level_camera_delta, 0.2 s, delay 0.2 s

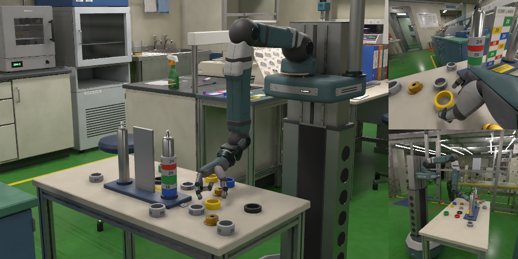R 48 560 1563, 6 71 -70, -100 0 -8, 39, tips 16 10 125, 15 84 126, 7 43 74. Base. Camera 593, 0 22 98, 100 1 0

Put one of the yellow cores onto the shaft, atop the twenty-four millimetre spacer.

R502516484500498500493t500504500i500493500m500500499 B500500500
